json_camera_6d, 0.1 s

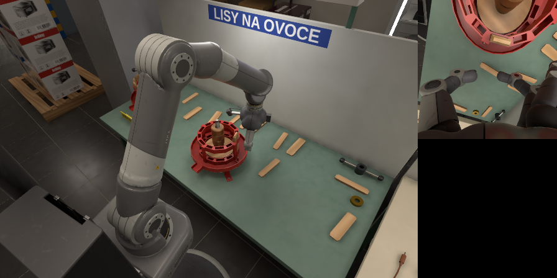R 172 7 1019, 4 70 71, 29 -69 66, 39, tips 0 -32 158, 30 125 157, 0 30 161, -30 122 160. Base. Camera 926, -7 -71 -70
{"arm": {"position": [0.172, 0.007, 1.019], "rotation": [-0.956, -0.177, 0.232, 0.289, -0.691, 0.662], "gripper": 0.039, "thumb": [0.000, -0.032, 0.158], "index": [0.030, 0.125, 0.157], "middle": [0.000, 0.030, 0.161], "ring": [-0.030, 0.122, 0.160]}, "base": [0.000, 0.000, 0.000]}

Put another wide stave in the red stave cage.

{"arm": {"position": [0.221, 0.040, 1.007], "rotation": [-0.986, -0.081, 0.148, 0.162, -0.703, 0.692], "gripper": 0.039, "thumb": [0.000, -0.033, 0.158], "index": [0.030, 0.124, 0.157], "middle": [0.000, 0.030, 0.161], "ring": [-0.030, 0.127, 0.156]}, "base": [0.000, 0.000, 0.000]}
